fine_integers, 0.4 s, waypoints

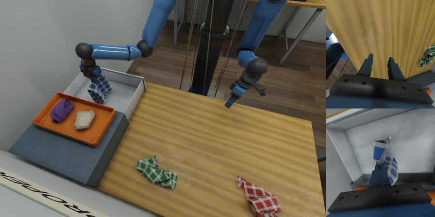R 453 -576 190, 0 -21 -98, -3 98 -21, 3. L 352 194 182, 23 -18 -96, 91 -32 27, 43. Base. Camera 909 60 885, -49 -22 -84, -35 94 -4
45334,-57591,19012,-427,31234,-3285,288,35232,19384,18214,23475,16373,1228,4267,0,0,0

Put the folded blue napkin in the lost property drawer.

45455,-60132,17585,-411,31207,-3320,350,35221,19403,18215,23475,16372,1228,4268,-21,2,-2
